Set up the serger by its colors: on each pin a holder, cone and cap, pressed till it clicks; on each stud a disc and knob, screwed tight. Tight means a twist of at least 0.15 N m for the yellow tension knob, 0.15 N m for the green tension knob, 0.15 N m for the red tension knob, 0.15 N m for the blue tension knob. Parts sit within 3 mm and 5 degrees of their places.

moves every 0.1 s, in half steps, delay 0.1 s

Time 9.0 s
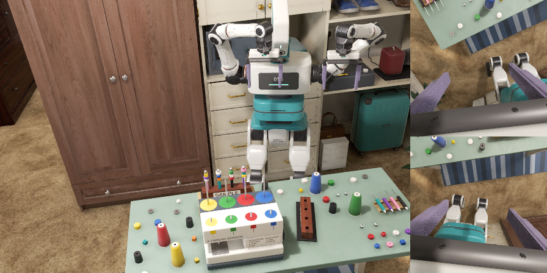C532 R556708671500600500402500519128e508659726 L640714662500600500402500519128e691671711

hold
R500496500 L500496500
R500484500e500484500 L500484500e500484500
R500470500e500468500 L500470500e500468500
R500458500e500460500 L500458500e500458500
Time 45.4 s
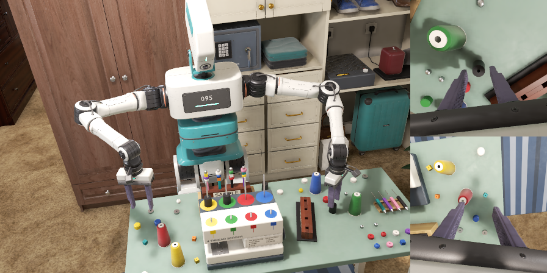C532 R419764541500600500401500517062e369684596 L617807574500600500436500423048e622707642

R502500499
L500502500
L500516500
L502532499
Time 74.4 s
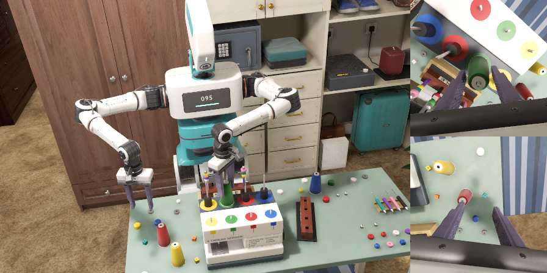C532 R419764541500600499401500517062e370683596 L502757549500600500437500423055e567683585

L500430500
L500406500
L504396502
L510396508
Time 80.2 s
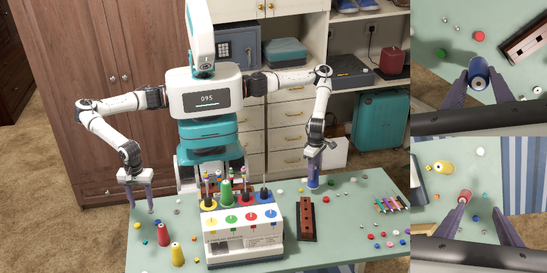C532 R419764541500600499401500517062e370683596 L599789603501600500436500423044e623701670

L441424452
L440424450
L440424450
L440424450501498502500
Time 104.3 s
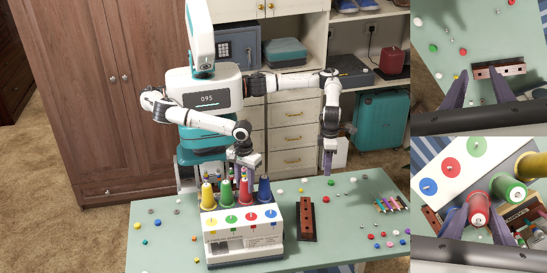C532 R520758550500600500423500563053e451678575 L607764577500600500483500401046e624696650

hold
hold
R500486500
R499462498
R493434497498498501500
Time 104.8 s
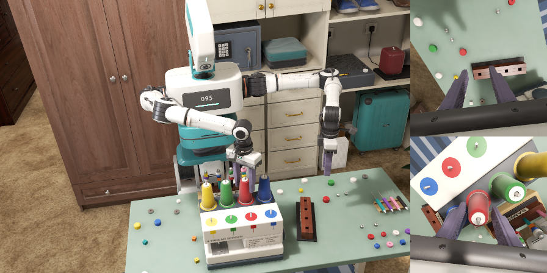C532 R520756550500600500423500563055e451678576 L607764577500600500483500401046e624696650

R485412495498496501500
R468406487498494501500
R447414476498496504500
R428440468498496504491e450464503
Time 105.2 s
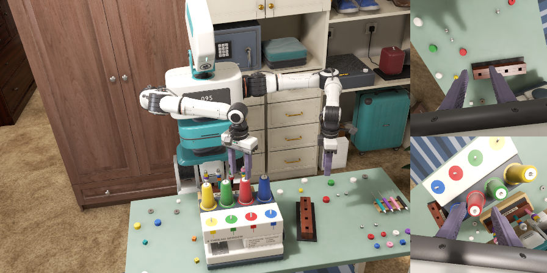C532 R515737548499600498421501561055e447670577 L607764577500600500483500401046e624696650

R412470461498496501500e433478495
R403498459498496501500e424494491
R402520458498494504500e426506492
R407532457498494504500e429512493
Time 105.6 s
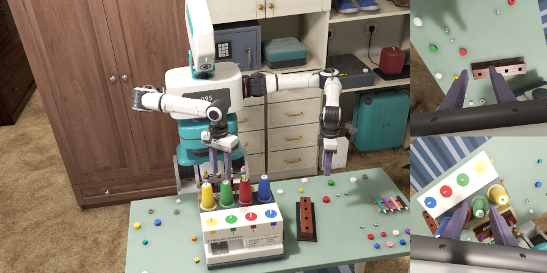C532 R496732539498600496419501558046e433665577 L607764577500600500483500401046e624696650

R408538459498496504500
R406538460497496502500
R408538459498496501500
R408540459499496503500
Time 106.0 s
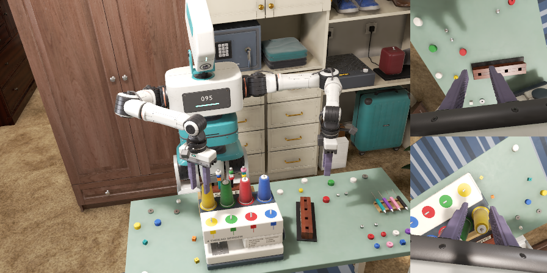C532 R476740530497600494417501555046e417668575 L607764577500600500483500401046e624695650

R409540461498496504500
R409538461497496502500
R408538459497496502500e451518509
R408540459497496502500e457518511
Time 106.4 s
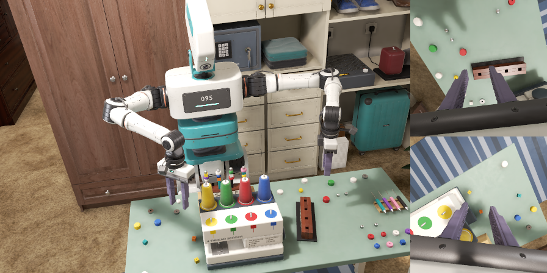C532 R456749521496600493415500553046e405674576 L607764577500600500483500401046e624695650

R409540461497496502500
R412546461497496502500
R416554461497496502500
R421564465497494502500
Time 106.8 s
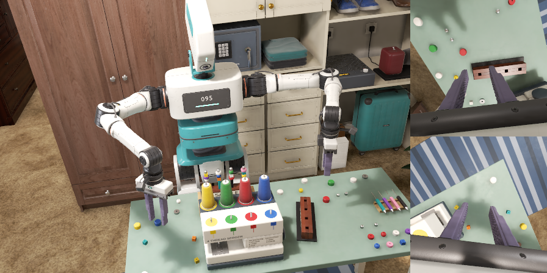C532 R436759512495599490413500550046e396679578 L607764577500600500483500401046e624696650

R429574469497494502500
R441584474497496502500
R450590477497496502500
R462596481495496503500
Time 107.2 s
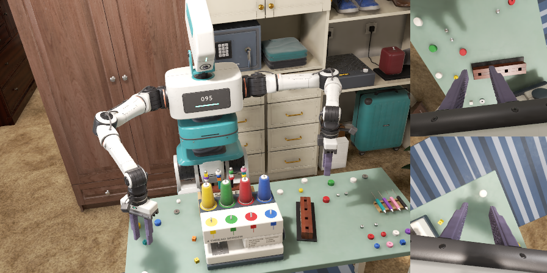C532 R420778505494599488411500546046e391692577 L607764577500600500483500401046e624696650

R474602488497496502500e511546491
R485604491497496502500
R491604494496496500500
R497596499496496500500
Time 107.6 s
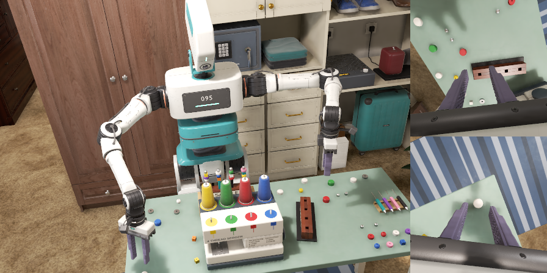C532 R416798503493599486410500543046e394700576 L607764577500600500483500401046e624695650

R500576500497496502500 L500500500
R502548499
R502520499
R499504498
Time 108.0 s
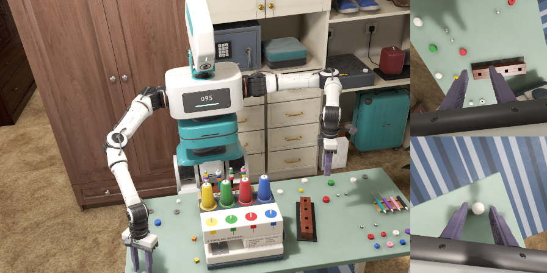C532 R416812503492599485409499542046e397710575 L607764577500600500483500401046e624695650

hold
hold
R501508502
R500518500
R500524500
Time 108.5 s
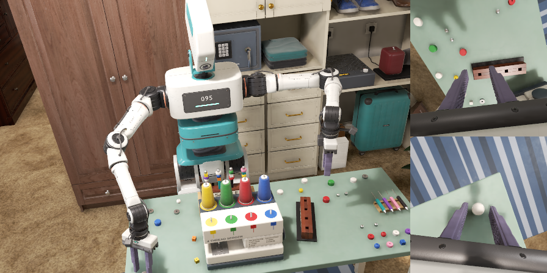C532 R416813503493598484409500542046e398711575 L607764577500600500483500401046e624695650

R500524500
hold
R500504500
hold
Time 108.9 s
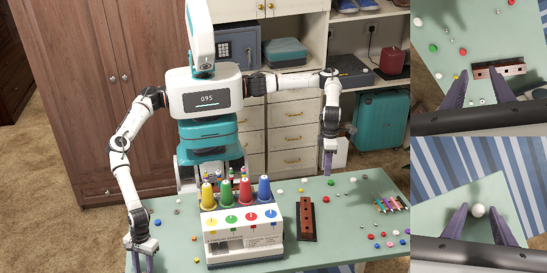C532 R416818503493599485409500542046e400714575 L607764577500600500483500401046e624695650

R500500500500500500474
hold
hold
R500500500
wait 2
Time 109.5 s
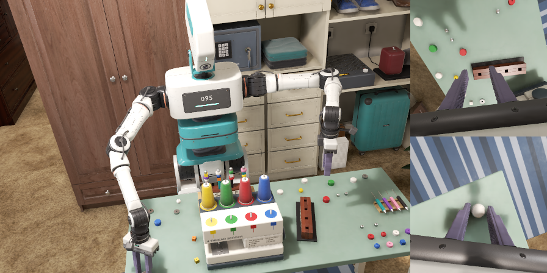C532 R416818503493599484409500542029e400714575 L607764577500600500483500401046e624695650

hold
hold
R500500500500500500490
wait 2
R504478502
R509454506
R525432517
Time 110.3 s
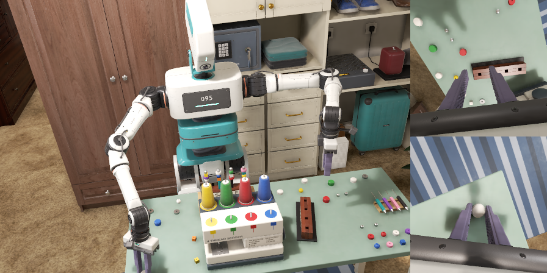C532 R417814503493598484409500541028e399712575 L607764577500600500483500401046e624695650

R544424529
R555422534
R556424536e492440505
R558426536
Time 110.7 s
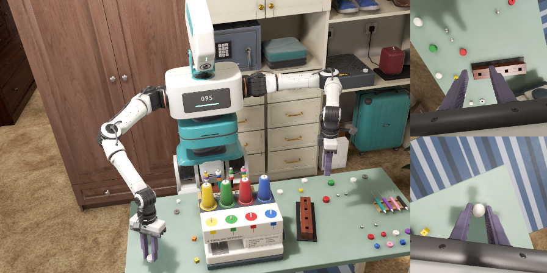C532 R426798509492598484409500541028e393700576 L607764577500600500483500401046e624695650

R560426538
R560424538
R560426538
R558428536
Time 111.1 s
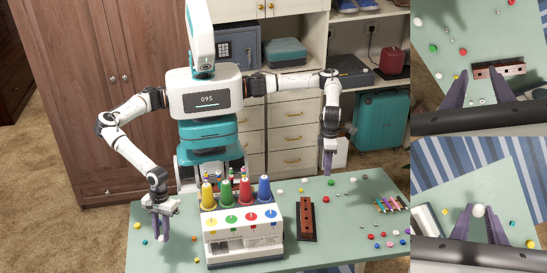C532 R439782518492598484409500542028e393689577 L607764577500600500483500401046e624696650

R558428536
R560426538
R560426538e523454502
R560426538e527454502
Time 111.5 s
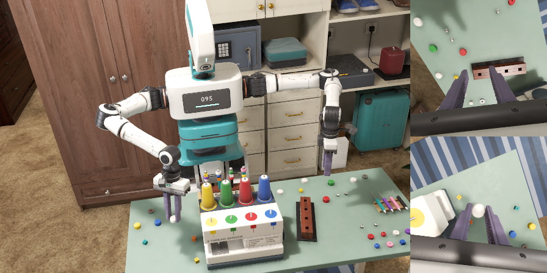C532 R452766526492598484409500542028e396680577 L607764577500600500483500401046e624696650

R558426536e528458503
R560428535e531460504
R561428537
R561428537
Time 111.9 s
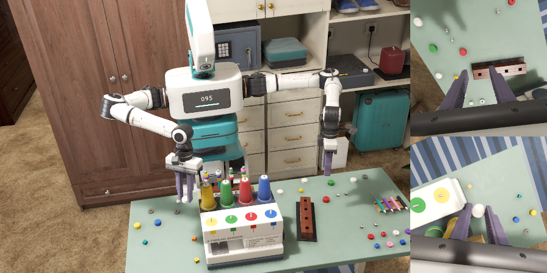C532 R465749534493598484409500542028e403671578 L607764577500600500483500401046e624696650

R562430539
R567440543
R566454541
R543494527
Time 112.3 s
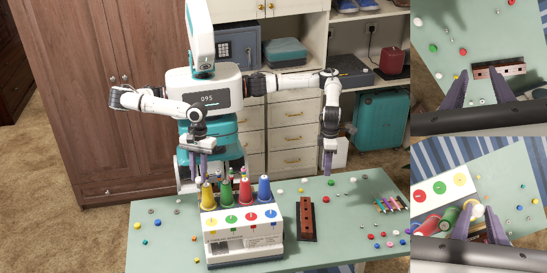C532 R481734544492598484409499542028e415662579 L607764577500600500483500401046e624696650

R519530512
R505530504
R500512500499500498500
hold
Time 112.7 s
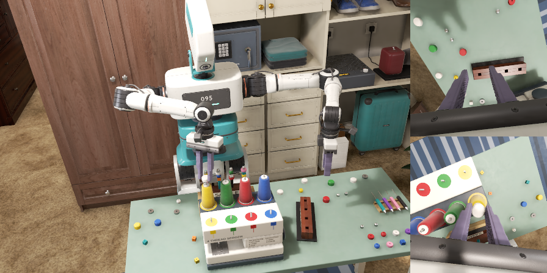C532 R483738546493598484409500542028e417663578 L607764577500600500483500401046e624696650

R500500500
hold
R500506500
R500514500
R499520498
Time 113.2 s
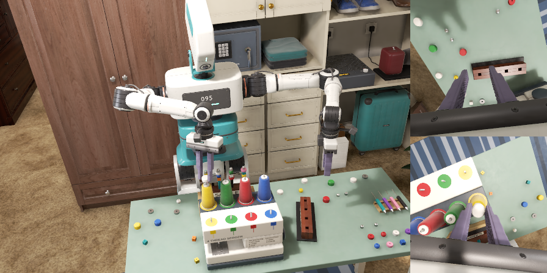C532 R483739546493598484409500542028e416663578 L607764577500600500483500401046e624696650

R499522498e502502499
R500526500
R500528500
R500526500
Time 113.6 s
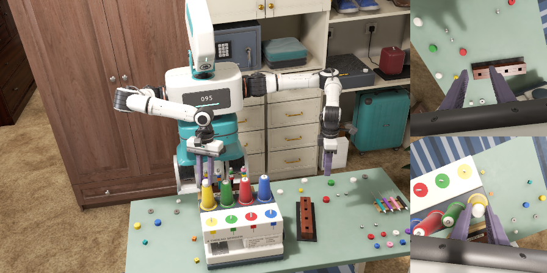C532 R483744546493598484409500542028e417664577 L607764577500600500483500401046e624696650

R500532500
R500530500
hold
R500526500
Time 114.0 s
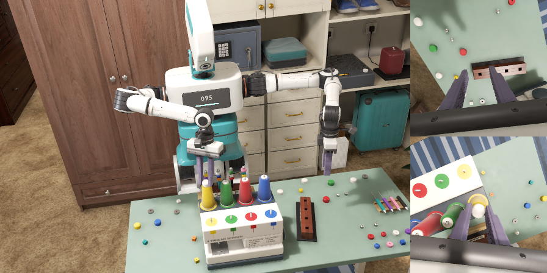C532 R483745546493598483409501542028e417665577 L607764577500600500483500401046e624696650

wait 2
R500510500
R500498500
R500496500
hold
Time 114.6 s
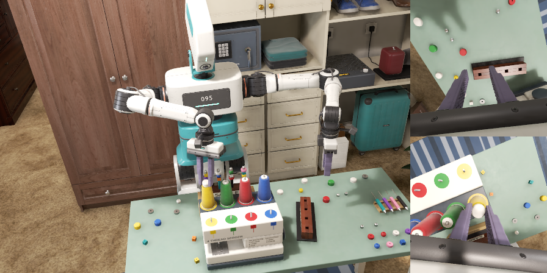C532 R483745546493598484409500542028e417665577 L607764577500600500483500401046e624696650

hold
hold
R500496500500500500513
hold
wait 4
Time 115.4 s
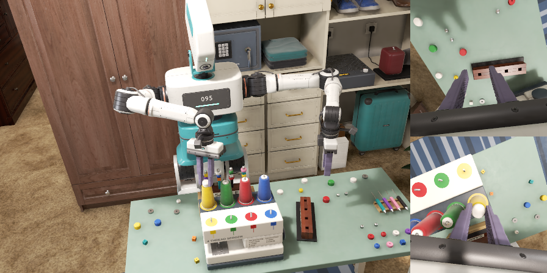C532 R483745546493599484409500542028e416665577 L607764577500600500483500401046e624696650

hold
hold
R500498500 L503504501
R498478501 L516514514
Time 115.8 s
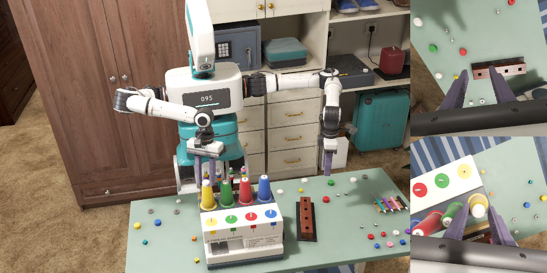C532 R483744546493598484409500542041e417665577 L607764577500600500483500401046e624696650

R493458504502500499500 L531528530
R468450513503500498500 L549544547
R441458526506500498503 L560554557
R421484533506500498500e421492529 L564558561
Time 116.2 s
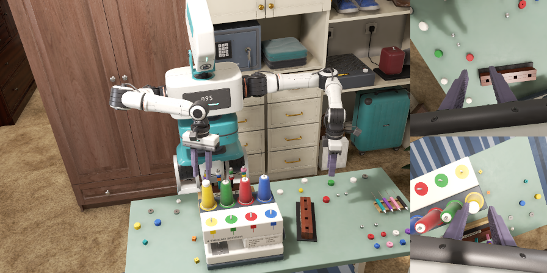C532 R476735549494599486409501542041e409662581 L616773586499600500483500401046e624699661

R414512536506500498500 L566558560
R414530536506500498500 L564560561
R415540534506500498500 L564560561
R418546535506500498500 L566558560
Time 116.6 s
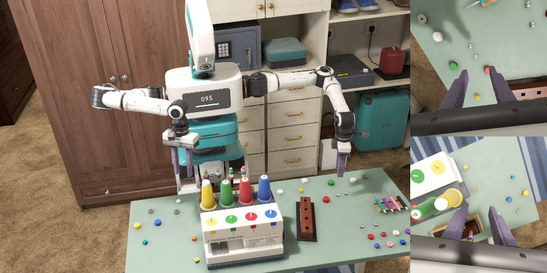C532 R460739555496599490409501541044e394664585 L629785598499600500483500401046e623702670

R420548534506500498500e425532538 L565558558e494510532
R420546534506500498500 L563560559
R420546534506500498500 L563560559
R420548534507500500500 L563562559
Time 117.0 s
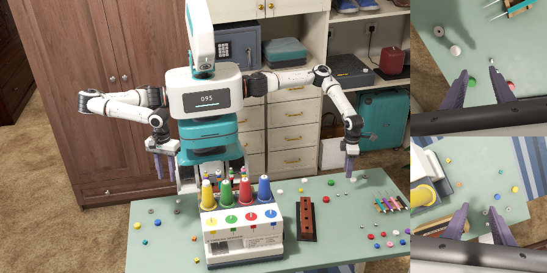C532 R442749563498600493409501541044e376671594 L643798611499600500483500401046e622703677

R420548534507500500500 L559562555
R420546534506500498500 L544558541
R421544533506500498500 L527548523
R436536526504500500500 L511528510501500497500e506494480
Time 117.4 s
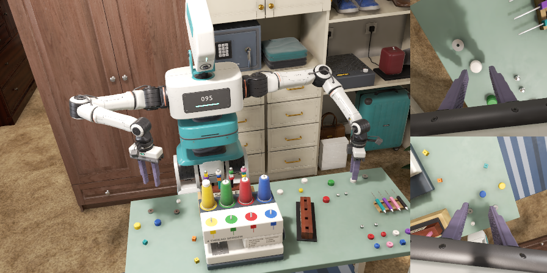C532 R422760571500600499409501541044e359686611 L654812622499600500483500401046e622703676

R452528518503500501500 L504510502e504492488
R475516509 Le501494497
hold
R500500500
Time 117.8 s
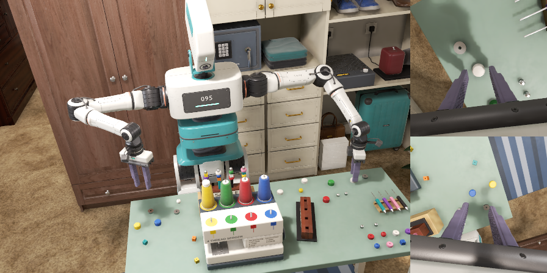C532 R416764573500600500409500541044e355690617 L655813622500600500483500401046e622702674

hold
hold
L500510500
L500520500
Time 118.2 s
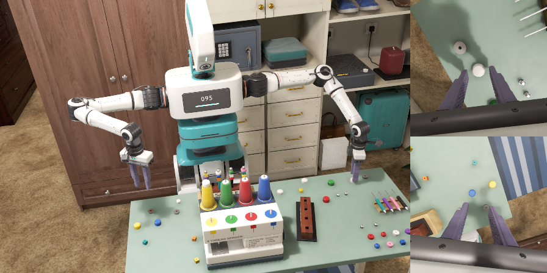C532 R416764573500600500409500541044e355690617 L655813622500600500483500401046e622702674

L501524502
L500522500
hold
L500504500
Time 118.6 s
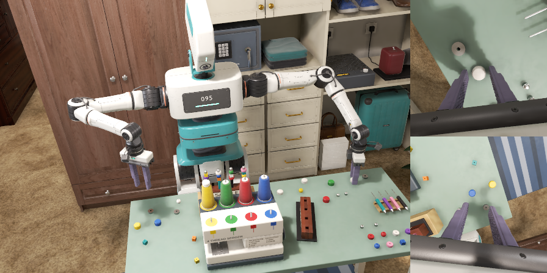C532 R416764573500600500409500541044e355690617 L655818622500600500483500401046e623702671

hold
L500500500500500500474
hold
hold
hold
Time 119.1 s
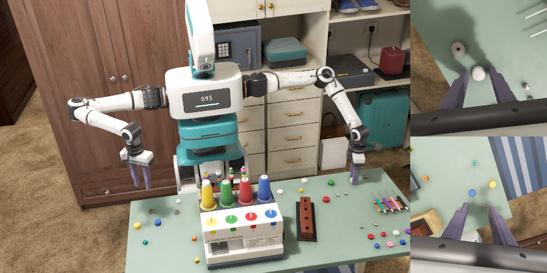C532 R416764573500600500409500541044e355690617 L655818622500600500483500401042e623702670

hold
hold
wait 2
L493478497
L483454492
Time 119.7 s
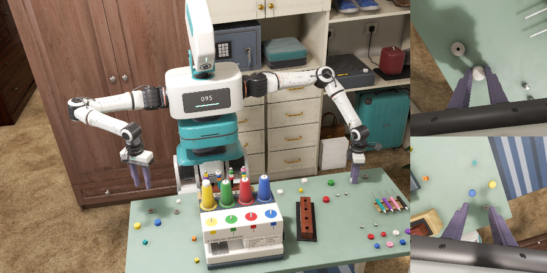C532 R416764573500600500409500541044e355690617 L654817622500600500483500401029e623702672

L460442478
L439440463
R500500500 L426440454
L422442452
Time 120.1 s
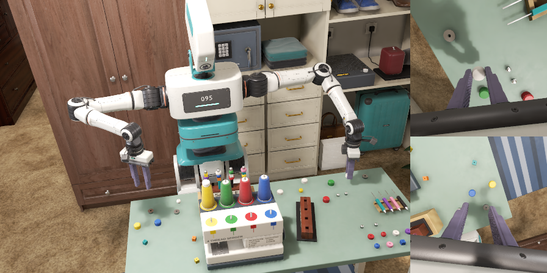C532 R416764573500600500409500541044e355690617 L645805616501600500483500401029e622701678

L421446453
L421448453
L421448453
L421446453
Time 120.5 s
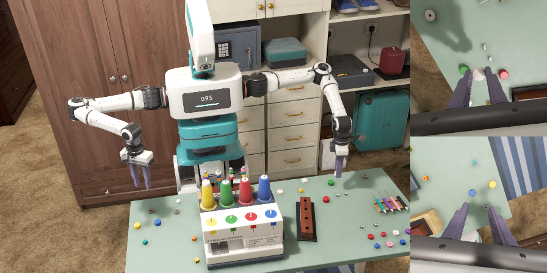C532 R416764573500600500409500541044e355690617 L628793606501600500484500401029e622700677

L421446453501500502500
L421448453
L421448453
L421448453
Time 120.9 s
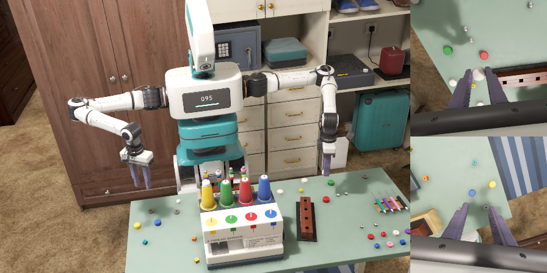C532 R416764573500600500409500541044e355690617 L608780594501600500484500401029e624700666

L421446453
L421446453
L421448453e492486424
L421448453e489480422
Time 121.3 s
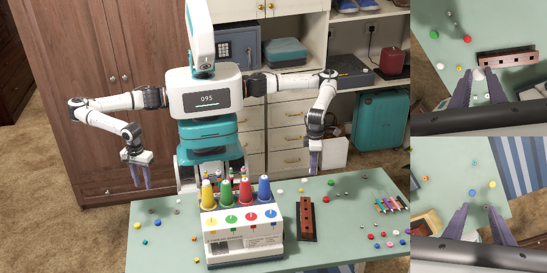C532 R416764573500600500409500541044e355690617 L593769585501600500484500401029e624699655

L422448452e485476420
L422448452
L421446453
L421446453
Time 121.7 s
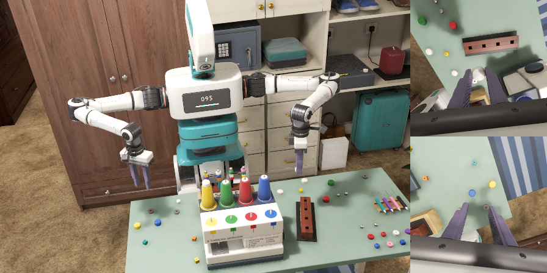C532 R416764573500600500409500541044e355690617 L576758574501600501484501401029e621694637

L421446453
L421446453
L421448453e451466429
L420450451e443462432
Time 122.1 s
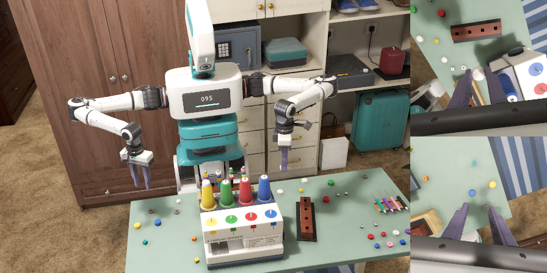C532 R416764573500600500409500541044e355690617 L556744563500600501484501401029e609686615

L420452451
L423460454
L444488467
L469514481
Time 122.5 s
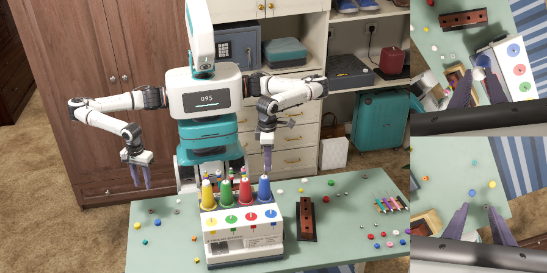C532 R416764573500600500409500541044e355690617 L541737553501600501483501401029e596681602

L489518490
L498508497499498503500
hold
hold
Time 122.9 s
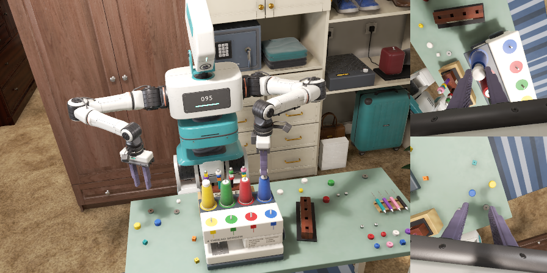C532 R416764573500600500409500541044e355690617 L539739552499600501484500401029e596682601

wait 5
L503506501
L503512501
L502518499
L500522500
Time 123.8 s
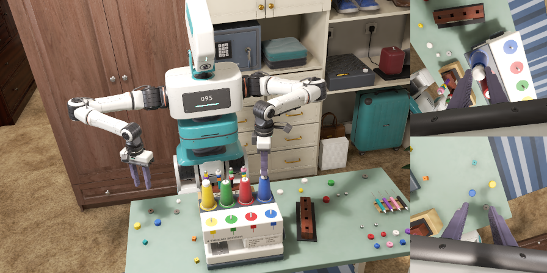C532 R416764573500600500409500541044e355690617 L540740552499600501484500401029e596682601

L498526501
L501530502
L500528500
L502532499
